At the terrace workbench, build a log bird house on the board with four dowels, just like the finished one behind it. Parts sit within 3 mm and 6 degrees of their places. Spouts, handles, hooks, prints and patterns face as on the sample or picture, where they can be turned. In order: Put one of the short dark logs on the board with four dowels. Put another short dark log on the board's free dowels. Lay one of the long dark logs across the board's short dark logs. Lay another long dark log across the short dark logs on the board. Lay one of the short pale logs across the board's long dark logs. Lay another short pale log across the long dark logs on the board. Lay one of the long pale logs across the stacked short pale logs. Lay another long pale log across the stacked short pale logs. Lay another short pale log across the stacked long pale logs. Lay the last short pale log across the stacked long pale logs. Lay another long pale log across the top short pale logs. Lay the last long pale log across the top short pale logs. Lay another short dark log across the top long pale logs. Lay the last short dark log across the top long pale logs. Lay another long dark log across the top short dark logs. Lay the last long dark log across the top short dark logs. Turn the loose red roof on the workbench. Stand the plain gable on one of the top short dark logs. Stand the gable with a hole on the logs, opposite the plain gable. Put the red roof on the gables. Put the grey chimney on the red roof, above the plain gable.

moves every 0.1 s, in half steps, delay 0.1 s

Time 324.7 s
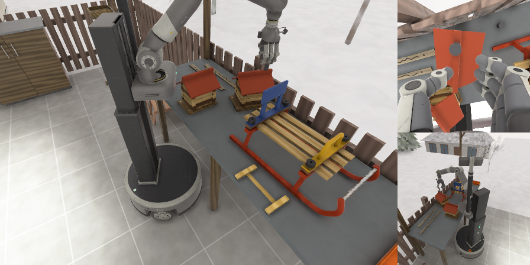C544 R595641539499600501519501402042t500466675i530532678m500532678r470531678e506543506

R568524431500528498500e545544480
R561548440500524498500e547550480
R554570449500522500500e546554486
R549582456498520500500e546558490
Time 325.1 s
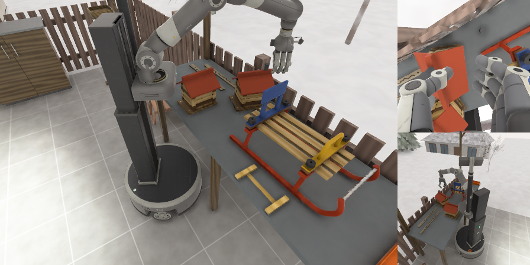C544 R610649525500600501499501400042t500466675i530532678m500532678r470531678e516553502

R544588458498518498500
R542590459500516498500
R542588459500516498500
R542586459500518498500
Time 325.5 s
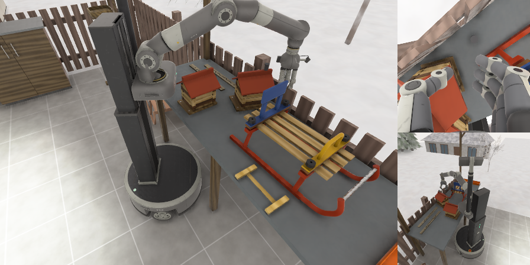C544 R619668516499600500485500401042t500466675i530532678m500532678r470531678e526567500

R538582461500516498500
R533570468500512498500
R526556475500510498500
R518536486498508498500
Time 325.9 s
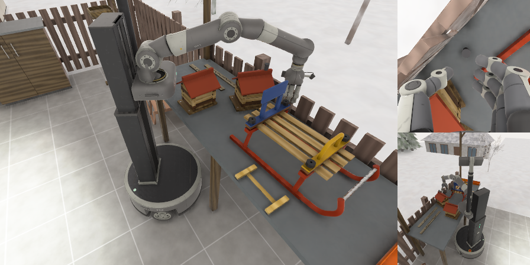C544 R627685508499600500474500403042t500466675i530532678m500532678r470531678e533584498

R511522493
R504508499
R500502498
hold
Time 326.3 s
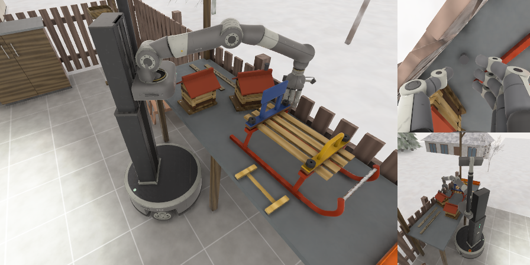C544 R629689506500600500471500404042t500466675i530532678m500532678r470531678e535590498

R500500500
R500502500
R500508500
R500516500
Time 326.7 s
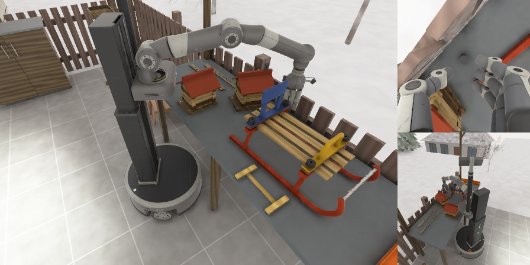C544 R629689506500600500471500404042t500466675i530532678m500532678r470531678e535590498

R500532500502502500500
R500546500
R500562498
R502566500
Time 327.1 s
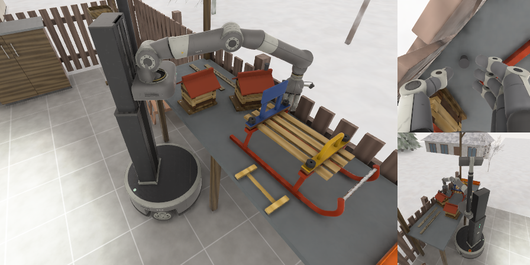C544 R629697506500600501471500404042t500466675i530532678m500532678r470531678e536595498

R502560500
R500548500
R500532500
R500518500
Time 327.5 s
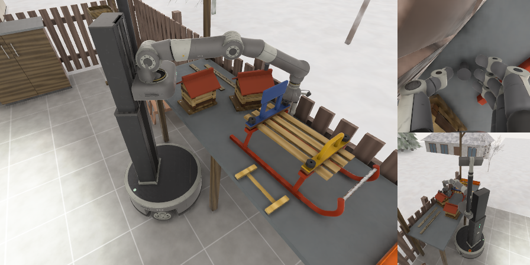C544 R629710506499600501471500404042t500466675i530532678m500532678r470531678e538604498

R500508498
hold
hold
hold
Rt500503500i500495500m500496500r500496500
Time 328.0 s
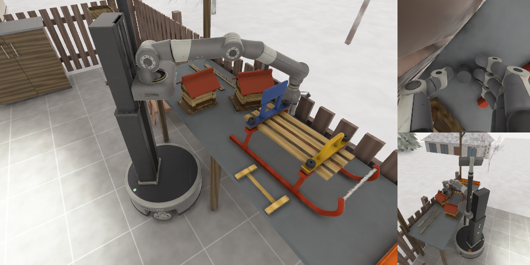C544 R630711506500600501471501404042t500466675i530532678m500532678r470531678e538606498

Rt500511500i500488500m500488500r500489500
R500500502i500488500m500488500r500489500
Rt500511501i500489500m500489500r500489500
Rt500504501i500494500r500495500
Rt500499500i500499500m500499500r500499500
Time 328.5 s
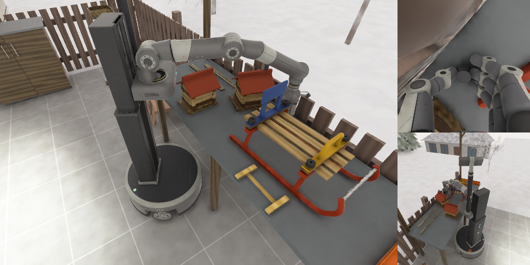C544 R630711506500600501471501404022t500476676i530520678m500520678r470521678e538605499

Rt500508496i500496498m500494497r500497498
R500500500t500518492i500492496m500490496r500492497
Rt500524489i500489495m500487495r500490496
Rt500522490i500490496m500484494r500491497
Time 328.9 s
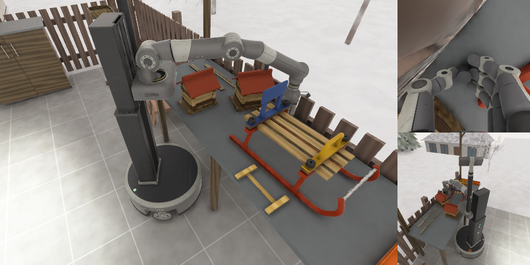C544 R630711506500600501471500404018t500479675i530515677m500520678r470516676e538606499

Rt500519492i500493498m500478492r500493498
Rt500514494m500475491
Rt500512495i500499500m500474491r500498500
Rt500511497i500500501m500477493r500500501
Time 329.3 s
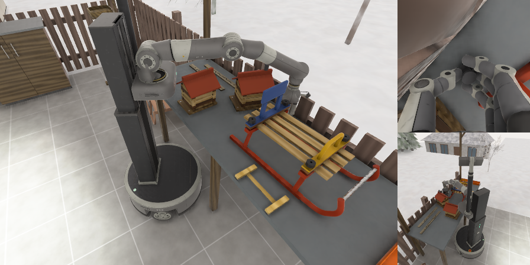C544 R630711506500600501471500404016t500486672i530505673m500525679r470506673e538606499

Rt500509497i500502501m500480494r500502501
R500500498t500508497i500502501m500481494r500503501
R501502496t500506498i500504502m500483495r500504501
Rt500503499i500504502m500485495r500504501
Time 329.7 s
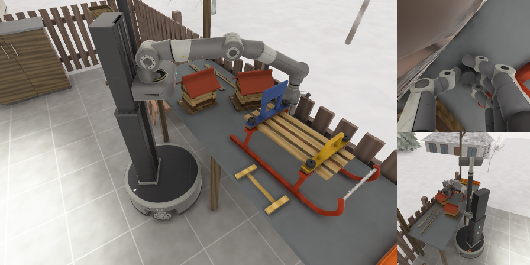C544 R630711506500600501471500404017t500484674i530506674m500524680r470507674e538605499

Rt500502500i500504502r500504502
Rt500502499i500503501
Rm500485495r500502501
R500494500m500487496
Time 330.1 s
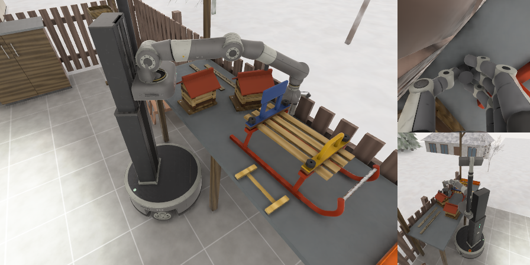C544 R630711506500600501471500404018t500481675i530510676m500522679r470512676e538606498

R500484500t500507498m500487496
R498468502t500509497i500499500m500487496r500499500
R494448501t500511497e493454491
R485430506500498500500t500510497
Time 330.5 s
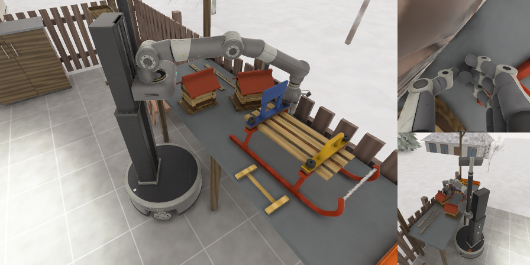C544 R629706506500600500471500404018t500480675i530511676m500521679r470512676e537599498

R472416512500494500500t500509497m500486495
R459412518500494500500t500507498m500488496
R451412521500494502500t500505498i500501500r500501500
R444416522500492502500t500504499i500502501m500489497
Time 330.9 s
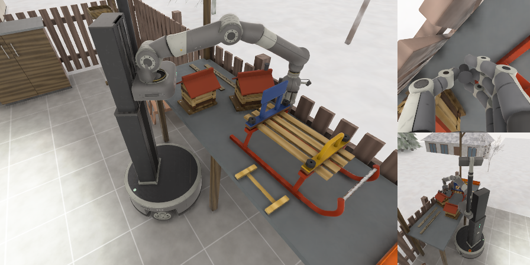C544 R624691508501600500474501404018t500480675i530510676m500521679r470512676e533583497

R442420526500490502500t500503499r500502501
R438422526500492502500m500490497
R438424526500492502500e448422497
R436424525500490502500t500504499i500501500m500491497r500501500
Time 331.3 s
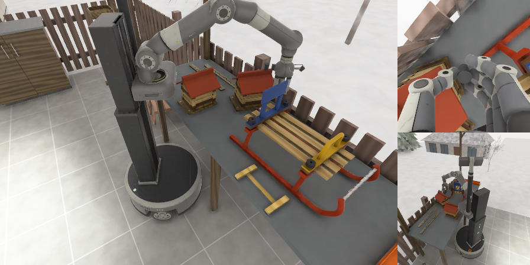C544 R611673513501600500480500402019t500479676i530511677m500520679r470513677e522561498

R436426525502490502500r500501500
R433428529502490502500t500503499i500501500
R431430531500490502500r500501500
R427434532500490502500t500504499
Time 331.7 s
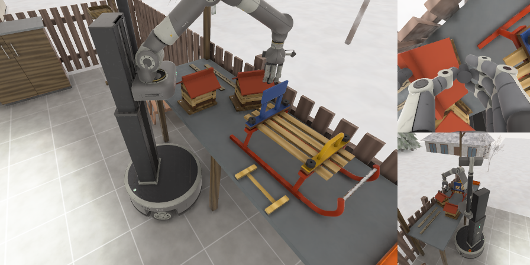C544 R597656519501600501487501401019t500479676i530512677m500520679r470514677e509545498

R425440534499490504500t500505498m500491497
R423446534499488504500t500506498m500490497r500499500
R418452535500488502500
R412464538502488502500t500506498i500499500
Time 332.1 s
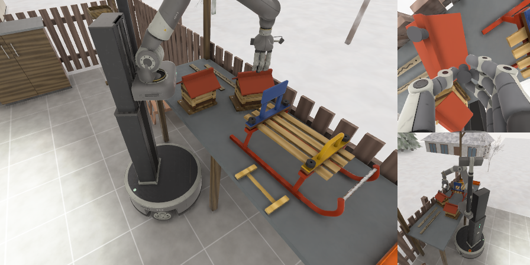C544 R580643526501600500495500400019t500478676i530513677m500520679r470515677e493533500

R410478540502488502500
R410492540500486502500
R407502541500486502500
R405508541500486502500
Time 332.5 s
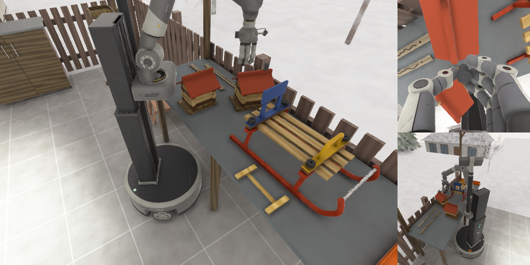C544 R560638534501600501505501400018t500479676i530512677m500520679r470514677e477525502

R406510539500488502500t500505499i500501500m500491497
R408512538502488502500
R408512538502486502500r500501500
R408512538500486502500
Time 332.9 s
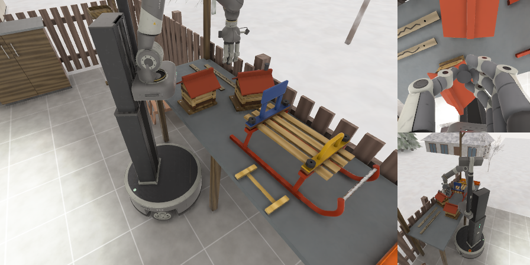C544 R540640543500600501514501401019t500478676i530512677m500520679r470514677e464521503

R412510538500488500500t500504498m500492497
R423510534500490500500
R436508525500490502500i500501500
R455506520502492502500t500505498i500500501m500491497
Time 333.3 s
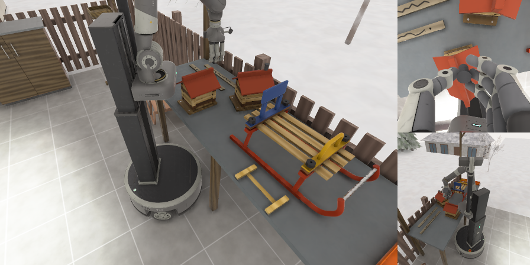C544 R520642551501600501524500403019t500478676i530513677m500520679r470514677e452519504

R472504514t500508498i500498500m500490497r500498500
R485502506t500510497i500497499m500489496r500497499
R494500501500500502500
Rt500508497i500499499r500499499
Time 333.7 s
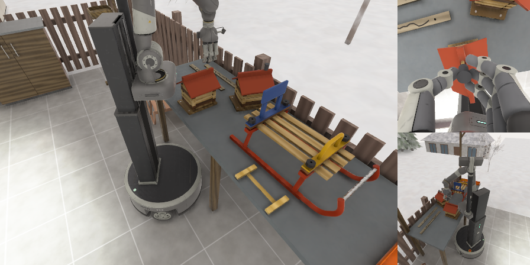C544 R513643554500600501527501404018t500479676i530512677m500520679r470513677e448518504

Rt500506498i500501500m500490497r500501500
Rt500505499
R500500500
Rt500504499m500490497
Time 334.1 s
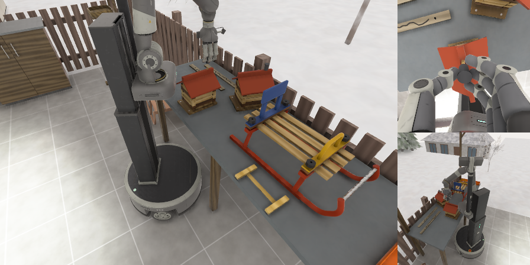C544 R513643554499600501527501404018t500479676i530511676m500521679r470513676e448518504

R500500502m500491497r500501501
Ri500501500
Rt500504499i500501501r500501501
Rm500492498r500501500
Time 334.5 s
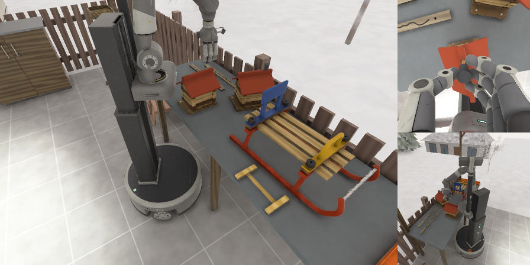C544 R513643555499600501527501404019t500479676i530512677m500520679r470514677e448518504

Rt500503499i500501501
Ri500501500m500493498r500501500
R500504500498498498500t500502499r500501500
R500510500496498497500i500501500m500494498
R498520502496500497500
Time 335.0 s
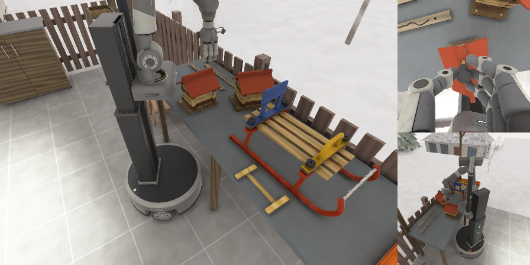C544 R513644555500600500528500404019t500478677i530513677m500520679r470515677e448518504

R498528502494500497500t500505498m500492497
R498530502496500497500t500507498i500499500r500499500
R500528502m500491497
R500522498t500508497i500498499r500498499
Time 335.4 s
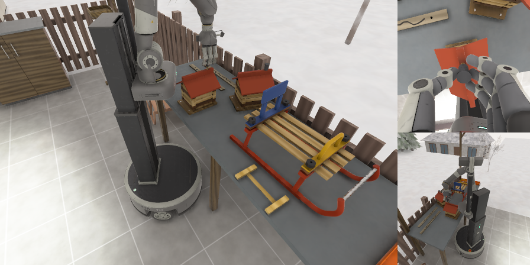C544 R512649555502600497528497404019t500478676i530513677m500520679r470515677e453519506

R500516498
Rt500506498r500499500
R500502500
Rt500506498m500490497
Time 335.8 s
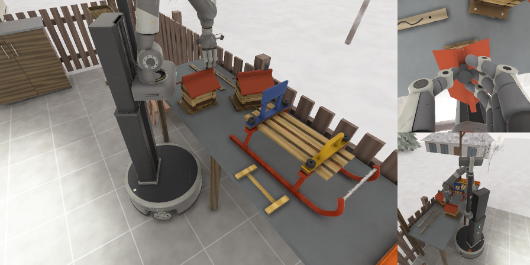C544 R512653555502600497528497404018t500479676i530512677m500520679r470514677e456519506

hold
Ri500501500m500491497
Rt500490504i500516505m500506502r500515504
Rt500464506i500543507m500533504r500543506
Rt500426496i500575498m500575494r500575497
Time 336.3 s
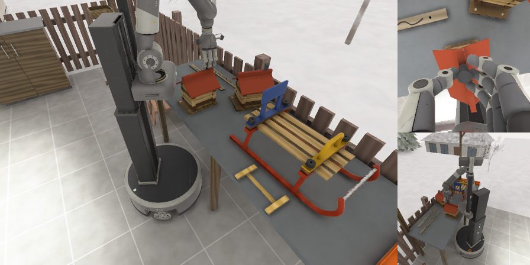C544 R512653555502600497528497404024t500476677i530519679m500523680r470520680e456519506

Rt500415481i500588481m500586482r500581485
Rt500432476m500565478
Rt500464482i500535483m500533483
Rt500481486i500515490m500514490r500519488
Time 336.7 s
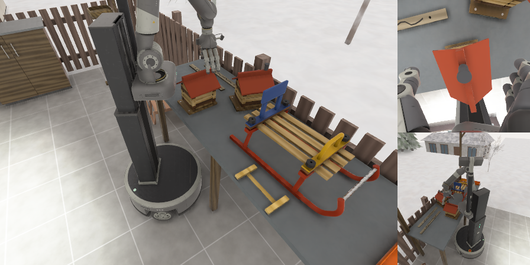C544 R512653555502600497528497404153t500393666i530609667m500610666r470604670e456519506

hold
Rt500494494
R500508500
R500518500t500498499
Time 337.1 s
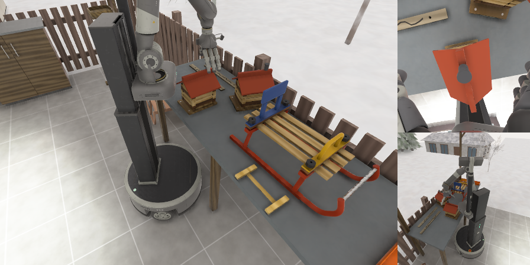C544 R513653555502600497528497404153t500382656i530618660m500618661r470618660e456519506

R500536500502500502500
R500554498
R500568498502500500500e566516507
R502574500504500501500e574522508
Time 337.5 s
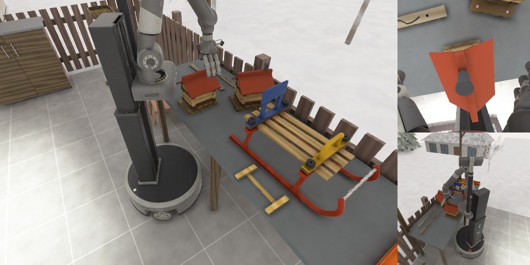C544 R513663555501600498528498404153t500380656i530618660m500617661r470618660e463521508

R502566500
R500552500502500500500
R498536500502500500500
R498526500
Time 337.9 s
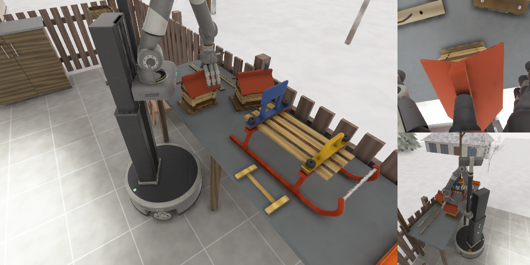C544 R513676555500600500528500404153t500380656i530618660m500617661r470618660e477525510

R498522500
R498522500
R498520500
R498526498
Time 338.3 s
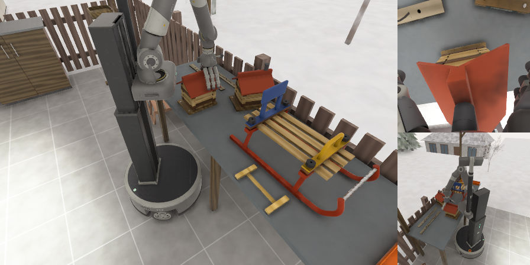C544 R513680555500600500528500404153t500380656i530618660m500617661r470618660e481527512

R498526498
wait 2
R496516497
R496502497
R498476498
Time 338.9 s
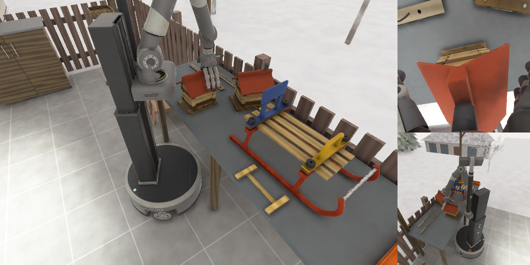C544 R513680555500600500528500404153t500380656i530618660m500617661r470618660e481527512

R498444498
R500412498
R500398500
R500396500
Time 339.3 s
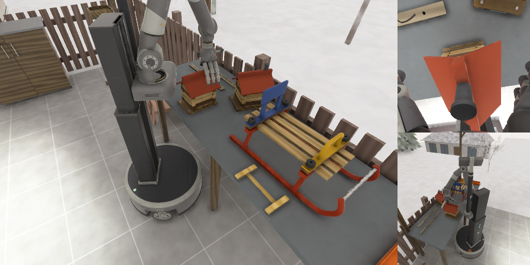C544 R513668555500600500528500404153t500380656i530618660m500617661r470618660e470523508

R498396498
R491400493
R480408485
R462424470
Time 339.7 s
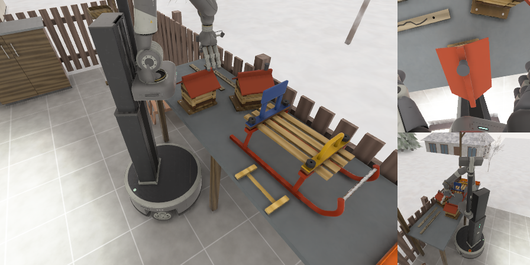C544 R512646554501600500528500404153t500380656i530618660m500617661r470618660e448518505

R447442458
R455464463
R469482475
R480490483
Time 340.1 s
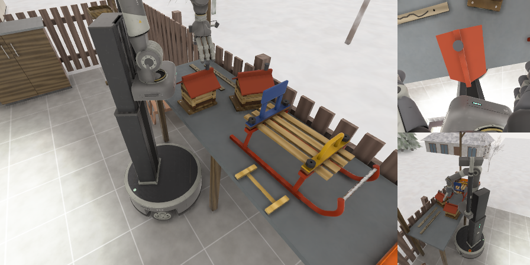C544 R502633547501600501528501404153t500380656i530618660m500617661r470618660e426519502

R482488485e478504485
R482488485e491502466
R488490488e506500454
R493494493500500500500e517498452
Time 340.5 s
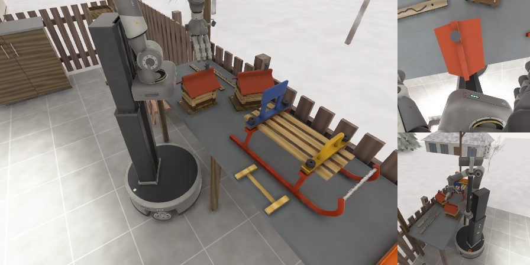C544 R498630543500600501528500404153t500380656i530618660m500617661r470618660e420520498

R494496497e523498453
R494498497e524498461
R496502497e527500463
R498502498498500502500e524500473
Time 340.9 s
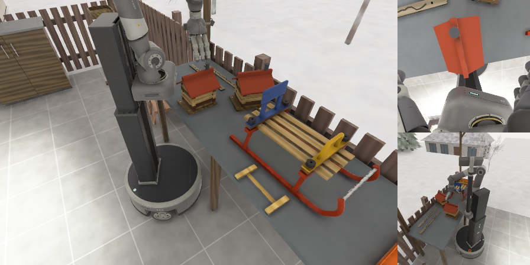C544 R497629542501600501528500404153t500380656i530618660m500617661r470618660e424520488

R498502498e514500488
hold
hold
hold
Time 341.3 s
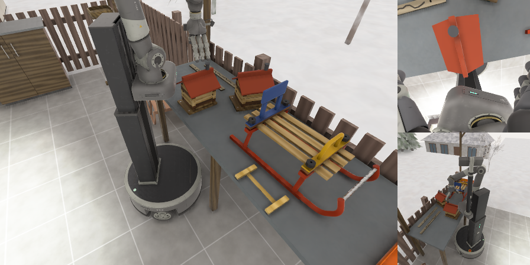C544 R496629542500600500528500404153t500380656i530618660m500617661r470618660e427520484

hold
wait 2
Re491500509
hold
hold
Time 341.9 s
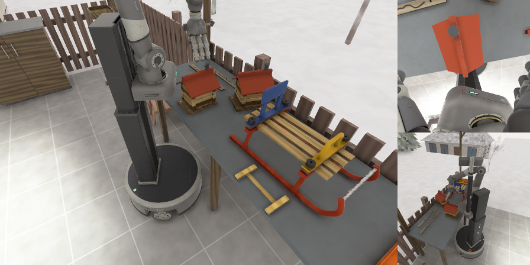C544 R496629542500600500528500404153t500380656i530618660m500617661r470618660e426520485

hold
hold
hold
hold
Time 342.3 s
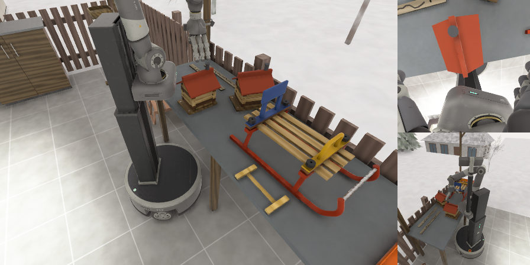C544 R496629542500600500528500404153t500380656i530618660m500617661r470618660e426520485

hold
hold
hold
hold
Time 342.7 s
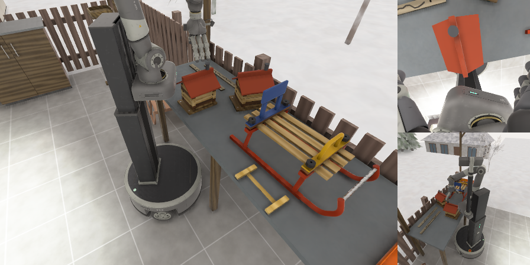C544 R496629542500600500528500404153t500380656i530618660m500617661r470618660e426520485

hold
Re507500491
hold
hold
Re493500509
hold
Re505500495
hold
Re495500505
hold
hold
Re507500491
Re500500500
done
